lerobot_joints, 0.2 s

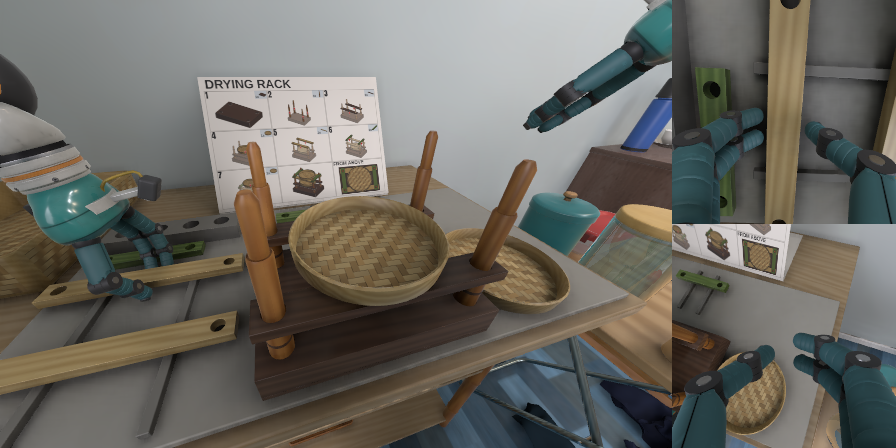R joints 46 111 -50 119 99 -33 97, 449 -398 217, 58 23 -79, 37 -93 0, 17, tips 0 -17 145, 12 17 146, -12 16 146. L joints 67 52 -68 90 -96 73 -130, 483 170 29, 0 -17 -98, -100 0 0, 39, tips 0 29 145, 12 -27 147, -12 -27 147. Torso joints 487. Base. Head -16 33. Camera 193 -24 264, 81 -22 -55, -27 -96 0
{"right_j1.pos": 45.5, "right_j2.pos": 110.6, "right_j3.pos": -49.7, "right_j4.pos": 119.4, "right_j5.pos": 98.5, "right_j6.pos": -33.4, "right_j7.pos": 96.6, "right_grip.pos": 13, "right_thumb_x.pos": 0.0, "right_thumb_y.pos": -17.4, "right_thumb_z.pos": 145.2, "right_index_x.pos": 11.5, "right_index_y.pos": 16.6, "right_index_z.pos": 146.4, "right_middle_x.pos": -11.5, "right_middle_y.pos": 16.4, "right_middle_z.pos": 146.3, "left_j1.pos": 67.5, "left_j2.pos": 51.7, "left_j3.pos": -67.9, "left_j4.pos": 89.7, "left_j5.pos": -96.4, "left_j6.pos": 73.0, "left_j7.pos": -130.4, "left_grip.pos": 31, "left_thumb_x.pos": 0.0, "left_thumb_y.pos": 28.5, "left_thumb_z.pos": 145.4, "left_index_x.pos": 11.5, "left_index_y.pos": -27.2, "left_index_z.pos": 146.8, "left_middle_x.pos": -11.5, "left_middle_y.pos": -27.1, "left_middle_z.pos": 146.5, "t1.pos": 487.0, "forward.pos": 0.0, "left.pos": 0.0, "turn_left.pos": 0.0, "pan.pos": -15.6, "tilt.pos": 33.2}

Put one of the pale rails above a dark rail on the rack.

{"right_j1.pos": 44.1, "right_j2.pos": 112.6, "right_j3.pos": -51.1, "right_j4.pos": 119.8, "right_j5.pos": 98.9, "right_j6.pos": -29.1, "right_j7.pos": 96.4, "right_grip.pos": 13, "right_thumb_x.pos": 0.0, "right_thumb_y.pos": -17.6, "right_thumb_z.pos": 145.1, "right_index_x.pos": 11.5, "right_index_y.pos": 16.7, "right_index_z.pos": 146.3, "right_middle_x.pos": -11.5, "right_middle_y.pos": 16.5, "right_middle_z.pos": 146.3, "left_j1.pos": 67.5, "left_j2.pos": 51.7, "left_j3.pos": -67.9, "left_j4.pos": 89.7, "left_j5.pos": -96.5, "left_j6.pos": 73.0, "left_j7.pos": -130.4, "left_grip.pos": 31, "left_thumb_x.pos": 0.0, "left_thumb_y.pos": 27.7, "left_thumb_z.pos": 145.7, "left_index_x.pos": 11.5, "left_index_y.pos": -27.3, "left_index_z.pos": 146.7, "left_middle_x.pos": -11.5, "left_middle_y.pos": -27.2, "left_middle_z.pos": 146.5, "t1.pos": 486.9, "forward.pos": -0.1, "left.pos": -0.1, "turn_left.pos": 0.0, "pan.pos": -15.6, "tilt.pos": 33.2}
